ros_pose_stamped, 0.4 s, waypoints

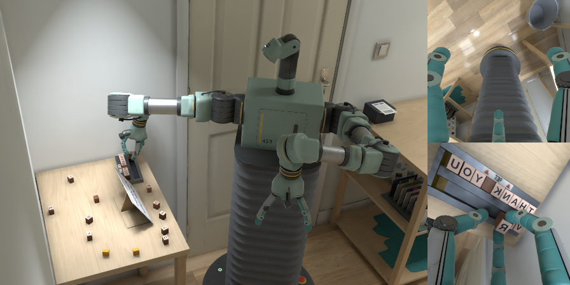R -122 -621 67, 11 -22 -97, -88 -47 1, 28, tips 0 -26 147, 17 10 147, -17 9 146. L 486 21 358, 0 0 -100, 50 -87 0, 142, tips 0 82 147, 71 -41 147, -71 -41 147. Base. Camera 1628 -70 1361, -82 -9 -56, -13 99 4
right_pose: {position: {x: -0.1223, y: -0.6209, z: 0.0672}, orientation: {x: 0.850, y: -0.512, z: 0.104, w: 0.068}}
right_gripper: {position: 0.0276}
right_thumb: {thumb_x: 0.0000, thumb_y: -0.0264, thumb_z: 0.1466}
right_index: {index_x: 0.0172, index_y: 0.0097, index_z: 0.1468}
right_middle: {middle_x: -0.0169, middle_y: 0.0091, middle_z: 0.1463}
left_pose: {position: {x: 0.4864, y: 0.0206, z: 0.3584}, orientation: {x: -0.966, y: -0.259, z: 0.002, w: 0.000}}
left_gripper: {position: 0.1421}
left_thumb: {thumb_x: 0.0000, thumb_y: 0.0820, thumb_z: 0.1466}
left_index: {index_x: 0.0711, index_y: -0.0410, index_z: 0.1465}
left_middle: {middle_x: -0.0711, middle_y: -0.0410, middle_z: 0.1465}
base: {forward: 0.0000, left: 0.0000, turn_left: 0.000}

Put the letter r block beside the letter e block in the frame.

right_pose: {position: {x: -0.1238, y: -0.6208, z: 0.0553}, orientation: {x: 0.854, y: -0.504, z: 0.101, w: 0.074}}
right_gripper: {position: 0.0128}
right_thumb: {thumb_x: 0.0000, thumb_y: -0.0265, thumb_z: 0.1466}
right_index: {index_x: 0.0103, index_y: 0.0092, index_z: 0.1446}
right_middle: {middle_x: -0.0092, middle_y: 0.0080, middle_z: 0.1435}
left_pose: {position: {x: 0.4868, y: 0.0206, z: 0.3582}, orientation: {x: -0.966, y: -0.259, z: 0.002, w: 0.000}}
